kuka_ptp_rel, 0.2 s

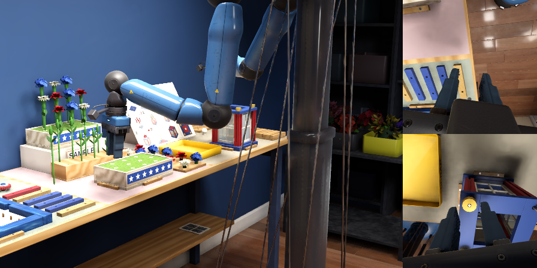R joints 31 35 74 0 -108 135, 552 -501 1073, 0 0 -100, 24 -97 1, 33. L joints 26 -2 115 0 -109 -135, 388 365 1009, 5 3 -100, -94 33 -4, 33. Torso joints 845. Base. Camera -768 1613 1425, 54 -82 -21, -83 -55 0

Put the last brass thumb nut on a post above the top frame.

R: PTP_REL {A1 0.00, A2 0.74, A3 1.84, A4 0.01, A5 -2.57, A6 0.00}
R: GRIP(35.5)
L: PTP_REL {A1 -0.05, A2 0.00, A3 0.01, A4 -0.02, A5 -0.01, A6 0.04}
